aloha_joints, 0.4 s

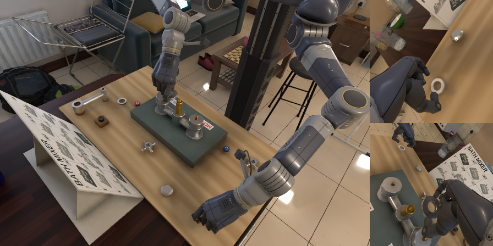R joints 31 107 -98 103 75 -52 53, 498 -21 188, 1 0 -100, 87 50 1, 32, tips 15 15 108, 16 79 109, 6 44 65, -10 42 57, -22 41 52. L joints 45 77 -95 47 107 -46 -38, 661 327 40, 1 -1 -100, -87 50 -1, 27, tips 16 -18 106, 16 -76 108, 6 -44 74, -10 -40 66, -21 -39 59. Torso joints 650. Base. Camera 938 414 713, -53 -43 -73, -68 72 7
[0.792, 1.353, -1.654, 0.825, 1.861, -0.794, -0.665, 0.28, 0.016, -0.018, 0.106, 0.016, -0.076, 0.108, 0.006, -0.044, 0.074, -0.010, -0.040, 0.066, -0.021, -0.039, 0.059, 0.534, 1.865, -1.718, 1.795, 1.307, -0.901, 0.918, 0.33, 0.015, 0.015, 0.108, 0.016, 0.079, 0.109, 0.006, 0.044, 0.065, -0.010, 0.042, 0.057, -0.022, 0.041, 0.052, 0.650, 0.000, 0.000, 0.000]

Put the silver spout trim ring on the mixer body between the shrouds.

[0.790, 1.352, -1.654, 0.822, 1.861, -0.794, -0.666, 0.28, 0.017, -0.018, 0.106, 0.016, -0.076, 0.107, 0.006, -0.044, 0.074, -0.010, -0.040, 0.066, -0.021, -0.039, 0.059, 0.491, 1.819, -1.653, 1.868, 1.229, -1.019, 1.023, 0.17, 0.016, 0.019, 0.108, 0.016, 0.074, 0.108, 0.006, 0.044, 0.065, -0.010, 0.041, 0.058, -0.021, 0.040, 0.053, 0.651, 0.000, 0.000, 0.000]
